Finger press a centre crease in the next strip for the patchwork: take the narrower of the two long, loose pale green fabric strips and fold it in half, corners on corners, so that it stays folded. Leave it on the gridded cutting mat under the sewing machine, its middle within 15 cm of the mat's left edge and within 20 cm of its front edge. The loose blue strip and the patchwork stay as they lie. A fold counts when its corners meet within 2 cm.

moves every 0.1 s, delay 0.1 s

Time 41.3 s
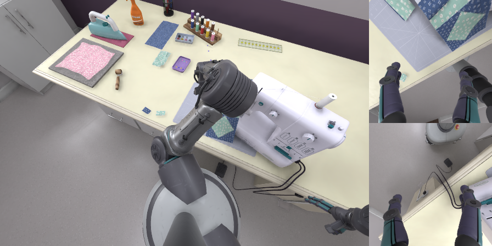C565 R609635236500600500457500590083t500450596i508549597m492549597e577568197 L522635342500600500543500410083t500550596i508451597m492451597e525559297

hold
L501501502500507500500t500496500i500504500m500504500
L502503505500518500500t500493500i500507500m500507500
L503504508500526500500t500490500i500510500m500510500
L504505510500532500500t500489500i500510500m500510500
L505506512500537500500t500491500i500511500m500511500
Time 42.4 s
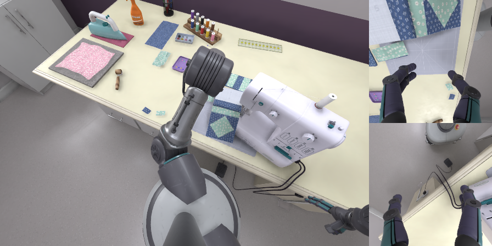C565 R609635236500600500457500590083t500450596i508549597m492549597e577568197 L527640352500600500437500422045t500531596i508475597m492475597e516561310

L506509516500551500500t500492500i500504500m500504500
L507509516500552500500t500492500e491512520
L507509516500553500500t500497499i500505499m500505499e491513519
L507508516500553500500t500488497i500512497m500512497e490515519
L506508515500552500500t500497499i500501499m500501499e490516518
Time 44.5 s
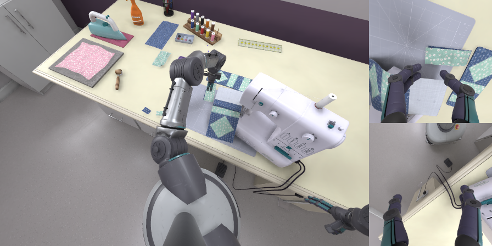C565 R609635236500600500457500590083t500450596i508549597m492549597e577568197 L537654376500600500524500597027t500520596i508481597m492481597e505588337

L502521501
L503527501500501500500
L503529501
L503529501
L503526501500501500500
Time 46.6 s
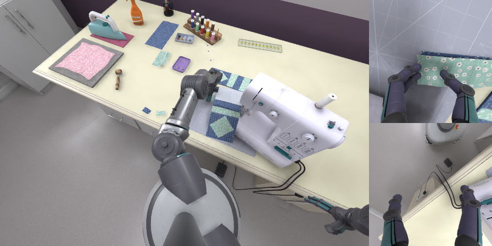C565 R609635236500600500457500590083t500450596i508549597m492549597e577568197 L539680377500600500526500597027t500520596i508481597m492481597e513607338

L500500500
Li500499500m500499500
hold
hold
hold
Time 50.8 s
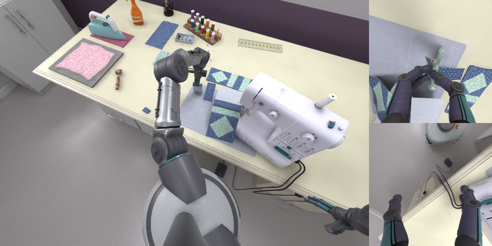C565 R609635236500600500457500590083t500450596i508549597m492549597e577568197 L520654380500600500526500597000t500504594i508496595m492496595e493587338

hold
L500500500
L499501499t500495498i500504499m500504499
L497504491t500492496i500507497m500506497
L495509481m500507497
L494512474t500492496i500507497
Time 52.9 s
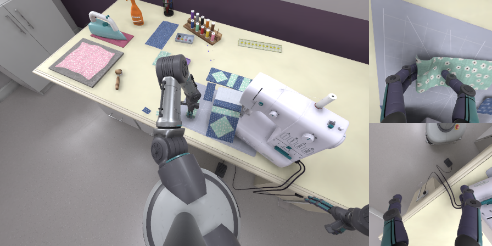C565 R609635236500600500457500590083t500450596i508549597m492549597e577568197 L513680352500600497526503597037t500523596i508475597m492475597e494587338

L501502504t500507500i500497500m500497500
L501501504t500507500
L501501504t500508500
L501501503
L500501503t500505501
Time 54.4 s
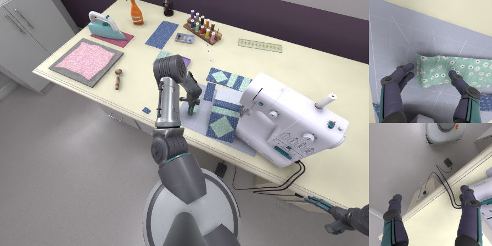C565 R609635236500600500457500590083t500450596i508549597m492549597e577568197 L514677357500600499526501597051t500533597i508471597m492471597e492588338

L502489509t500494500
L503495513t500495500i500505500m500505500
L504499515t500497500i500504500m500504500
L503501512t500496500
L501502507t500499500i500501500m500501500
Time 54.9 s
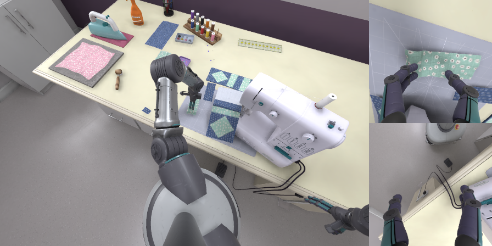C565 R609635236500600500457500590083t500450596i508549597m492549597e577568197 L516674363500600498526502597039t500527596i508477597m492477597e490588338

Lt500494499i500505499m500505499
L500500501t500498500i500501500m500501500
Lt500497500i500502500m500502500
Lt500499500i500498500m500498500
L500500500i500499500m500499500
L502503503
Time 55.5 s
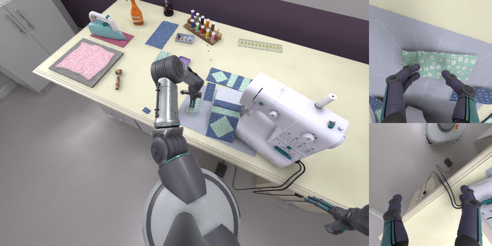C565 R609635236500600500457500590083t500450596i508549597m492549597e577568197 L516674364500600498526502597032t500522596i508479597m492479597e490589339

L503507506
L502509506t500501500
L502509505
L501508503
L500507501
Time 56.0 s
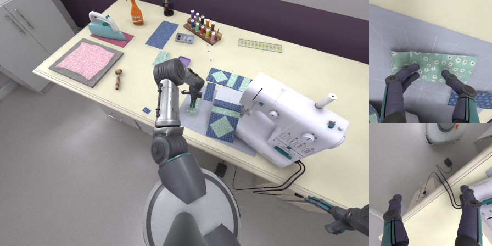C565 R609635236500600500457500590083t500450596i508549597m492549597e577568197 L517678367500600498526502597033t500523596i508478597m492478597e492593340

L500505500
L500504500t500498500i500502500m500501500
Lt500497500m500502500
L500502501t500493499i500506499m500506499
L501502503t500492499
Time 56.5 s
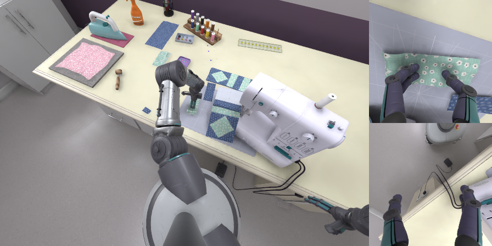C565 R609635236500600500457500590083t500450596i508549597m492549597e577568197 L517680367500600499526501597033t500523596i508478597m492479597e493595341

L501502503i500506499m500505499
L500502502t500494499i500505500m500504500
L500502501t500495499i500505500m500504500
Lt500495499
Li500505500m500503500
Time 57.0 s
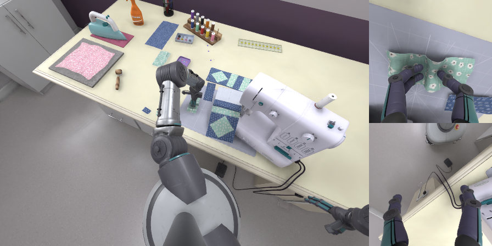C565 R609635236500600500457500590083t500450596i508549597m492549597e577568197 L518680369500600499526501597018t500515594i508484596m492485596e493596341

Lt500497500m500503500
Lt500497500i500505500m500503500
Lm500503500
L500501501t500498500i500504500m500503500
L499499501502500500500t500498500i500504500m500503500
L499498500t500498500m500503500
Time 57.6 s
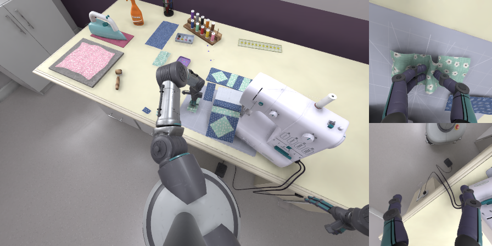C565 R609635236500600500457500590083t500450596i508549597m492549597e577568197 L518680369500600498526502597009t500509594i508489596m492489596e493597341

L500498500t500497499i500503499m500503499
L500498500i500503499m500503499
Lt500497500
hold
L500499499i500502500m500502500
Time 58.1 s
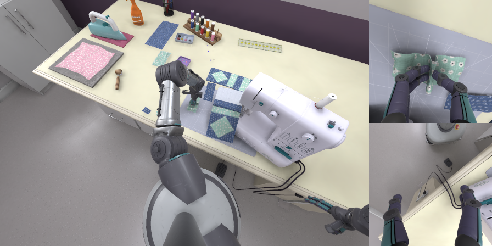C565 R609635236500600500457500590083t500450596i508549597m492549597e577568197 L517680369500600500526500597001t500506593i508494595m492493595e493596340

L500494500t500499500
L500485502t500498499i500502500m500502500
L501477503i500502500m500502500
L501473503
L500475502i500502500m500502500
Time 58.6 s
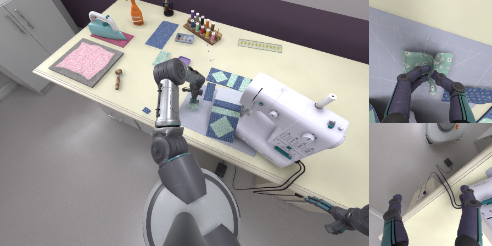C565 R609635236500600500457500590083t500450596i508549597m492549597e577568197 L518674369500600500526500597000t500504594i508495595m492495595e491592340

L500481501t500498500
L500487500
L500491500i500502499m500502499
L500494500t500497499i500503499
Lm500503499
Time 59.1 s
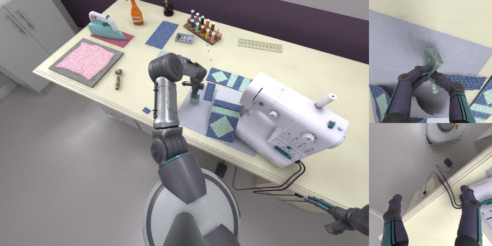C565 R609635236500600500457500590083t500450596i508549597m492549597e577568197 L518664370500600500526500597000t500504594i508496596m492496595e489586338

hold
hold
hold
L498505493t500494497i500505498m500505498
L496512486t500486492i500512494m500511494
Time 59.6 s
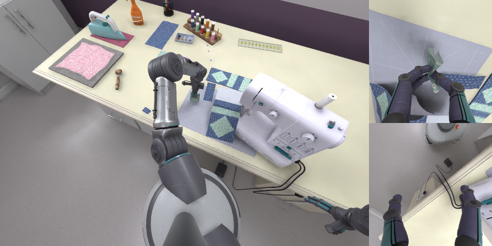C565 R609635236500600500457500590083t500450596i508549597m492549597e577568197 L518664370500600500526500597000t500504594i508496596m492496596e489586338

L495516480t500479484i500518489m500518489
L494518476t500478483i500519488m500519488
L493519476
L494520477
L495518480
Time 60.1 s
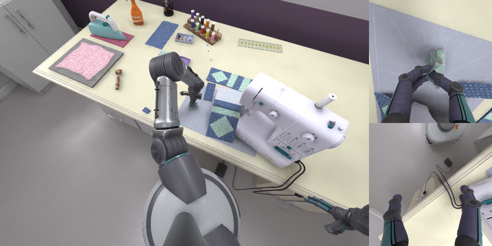C565 R609635236500600500457500590083t500450596i508549597m492549597e577568197 L515672359500600500526500597000t500503594i508496596m492497595e491585337

L496515484t500480484m500518489
L497508488t500487490i500512493m500511493
L497502492t500503499i500497499m500497499
L498500494t500515502i500487501m500486501
L499499494t500517503i500484502m500484502
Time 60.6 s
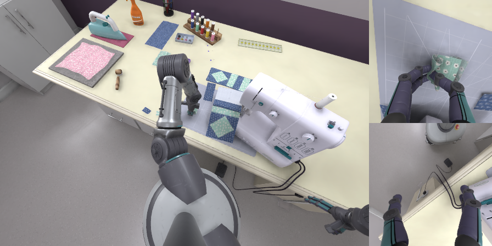C565 R609635236500600500457500590083t500450596i508549597m492549597e577568197 L513679351500600500526500597000t500503593i508496595m492496595e496585337

L499499494
L498498494t500506501i500494501m500494501
L497495492
L498492492
L499491497
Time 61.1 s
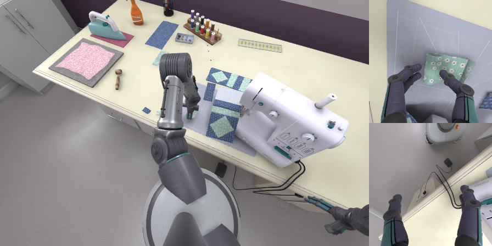C565 R609635236500600500457500590083t500450596i508549597m492549597e577568197 L512678348500600500526500597026t500519596i508481597m492481597e498582336

L501490503
L502492507
L502496508
L502499507
L501500505
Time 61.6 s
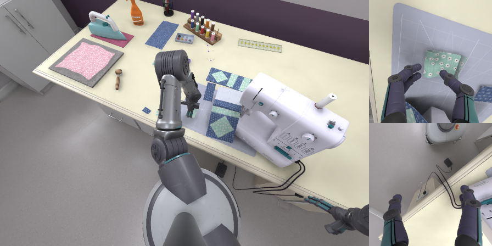C565 R609635236500600500457500590083t500450596i508549597m492549597e577568197 L512674349500600500526500597027t500519596i508481597m492481597e495580335

hold
hold
L500504502498502500500
L501509504496505501500
L500511504496505501500
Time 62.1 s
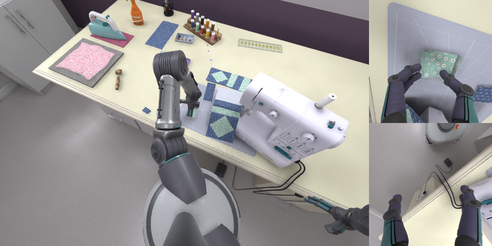C565 R609635236500600500457500590083t500450596i508549597m492549597e577568197 L513675351500600499527501596027t500519596i508481597m492481597e493582336

L500511503496504501500
L500509502
L500506502
L501503503
L501501504
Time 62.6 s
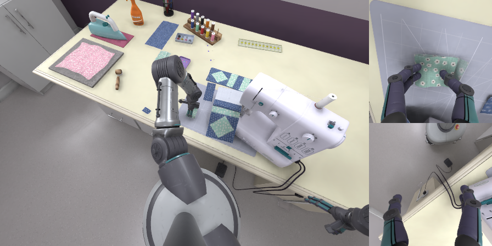C565 R609635236500600500457500590083t500450596i508549597m492549597e577568197 L513680352498600493533507594026t500519596i508481597m492481597e491589339

L502501505
L502501505t500503501
L501500506t500504501
L501500505t500505501
L501501503t500505501
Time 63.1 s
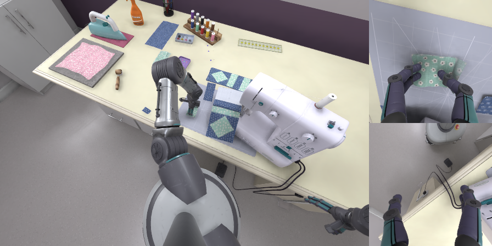C565 R609635236500600500457500590083t500450596i508549597m492549597e577568197 L514680355498600494533507594024t500517595i508481597m492481597e491590339

Lt500505501
hold
Lt500506502
L500500499
L501495499502500500500
L501491498504500499500t500506501
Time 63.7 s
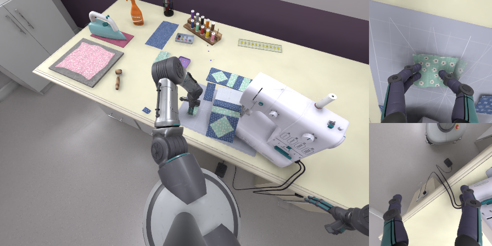C565 R609635236500600500457500590083t500450596i508549597m492549597e577568197 L514680356498600494533507594026t500518596i508481597m492481597e491591339

L505493497504500499500t500500499
L508498496504500499500t500497499
L506504497
L502508498
L500508500
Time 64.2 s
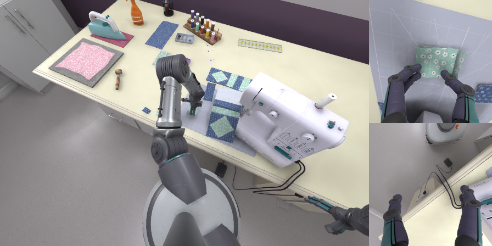C565 R609635236500600500457500590083t500450596i508549597m492549597e577568197 L516678354500600500533500595028t500521596i508481597m492481597e495587338

L500506500t500499500
hold
L499501501
L497495501
L494490502t500499500
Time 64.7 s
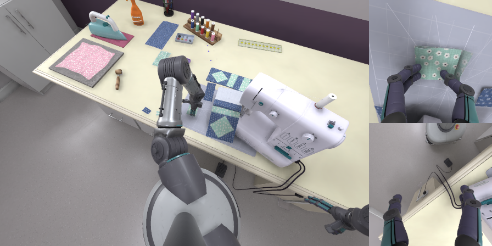C565 R609635236500600500457500590083t500450596i508549597m492549597e577568197 L517680355500600500533500594027t500520596i508481597m492481597e496588339

L488492504
L484498505
L489504504
L496508501
L499508500
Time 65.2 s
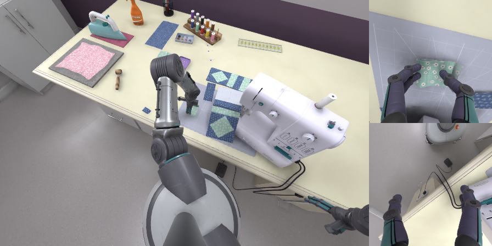C565 R609635236500600500457500590083t500450596i508549597m492549597e577568197 L511678356500600500533500594026t500519596i508481597m492481597e490587338

L500506500
hold
L500500500
L500490500
L501479501t500502500i500498500m500499500
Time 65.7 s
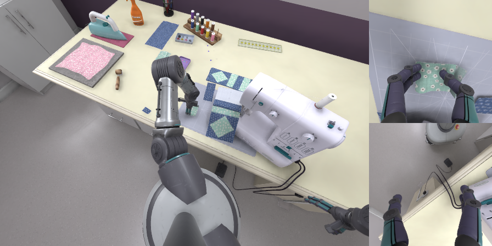C565 R609635236500600500457500590083t500450596i508549597m492549597e577568197 L511680356500600500533500594026t500519596i508481597m492481597e491588339

L506477509t500506500i500495500m500495500
L512482519t500509500i500492500m500492500
L520487530t500511500i500490500m500489500
L525489537t500509500i500491500m500491500
L524490536
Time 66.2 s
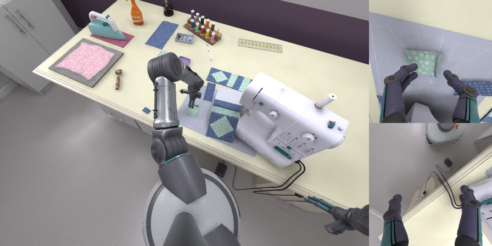C565 R609635236500600500457500590083t500450596i508549597m492549597e577568197 L516670364500600500533500594041t500527596i508474597m492474597e489587338

L520492531
L514494521
L508496512
L503497506
L501499502
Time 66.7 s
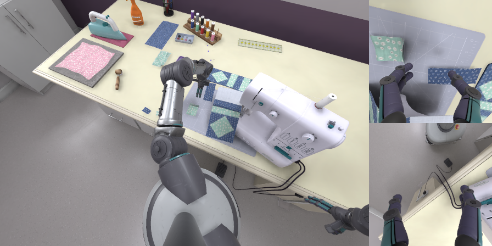C565 R609635236500600500457500590083t500450596i508549597m492549597e577568197 L526666378500600500533500594052t500532596i508469597m492469597e498595340

hold
hold
hold
hold
hold
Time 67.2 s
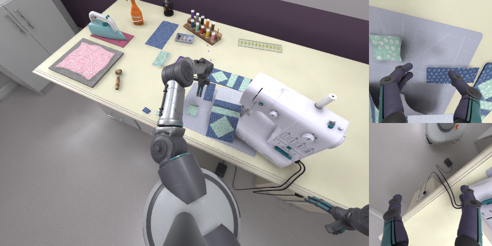C565 R609635236500600500457500590083t500450596i508549597m492549597e577568197 L526666379500600500533500594053t500533596i508469597m492469597e498595340

hold
hold
hold
hold
hold
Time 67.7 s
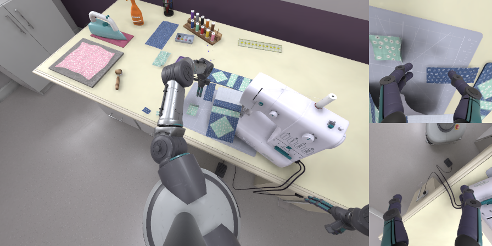C565 R609635236500600500457500590083t500450596i508549597m492549597e577568197 L526666379500600500533500594053t500533596i508469597m492469597e498595340

done
